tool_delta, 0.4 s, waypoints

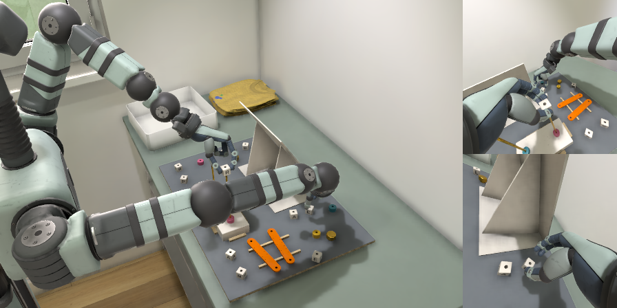R 152 815 904, -23 97 12, 43 0 90, 33, tips 12 17 105, 20 62 106, 6 62 106, -9 34 55. L -62 655 860, 21 85 -48, -92 0 -40, 16, tips 13 -25 105, 20 -54 105, 6 -53 105, -8 -35 50. Base. Camera 1629, -4 58 81, 100 7 0

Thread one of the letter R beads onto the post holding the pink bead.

R497500512500500500501t500500500i500500500m500501500r500501500 L497499504500501502485t501492498i499503499m499503499r500500502 B500500500
